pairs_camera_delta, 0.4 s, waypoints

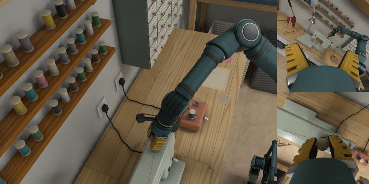R 56 174 948, -30 69 66, -18 -72 67, 27. L 709 294 564, -97 -4 23, 11 -95 29, 87. Camera 1172, -7 -67 -74

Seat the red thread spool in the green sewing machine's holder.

R: position x=+0 y=+4 z=+3 rotation rx=-0.7 ry=-3.1 rz=+2.9 grip=-5 | L: grip=+1
